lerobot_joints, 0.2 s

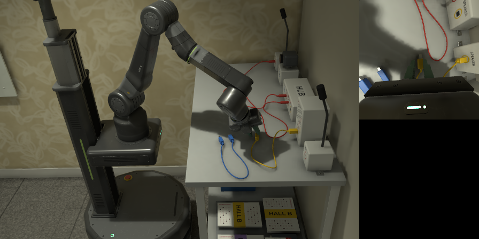R joints 27 38 79 37 57 -134, 574 -189 29, 39 38 -84, 92 -11 37, 20. Torso joints 309. Base. Camera 451 -1299 843, -11 83 -55, 99 7 -9
{"j1.pos": 26.7, "j2.pos": 37.7, "j3.pos": 79.3, "j4.pos": 37.3, "j5.pos": 57.4, "j6.pos": -133.9, "grip.pos": 18, "t1.pos": 309.2, "forward.pos": 0.0, "left.pos": 0.0, "turn_left.pos": 0.0}

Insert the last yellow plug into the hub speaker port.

{"j1.pos": 26.6, "j2.pos": 38.4, "j3.pos": 79.1, "j4.pos": 37.5, "j5.pos": 56.9, "j6.pos": -134.3, "grip.pos": 18, "t1.pos": 309.2, "forward.pos": -0.1, "left.pos": 0.0, "turn_left.pos": 0.0}
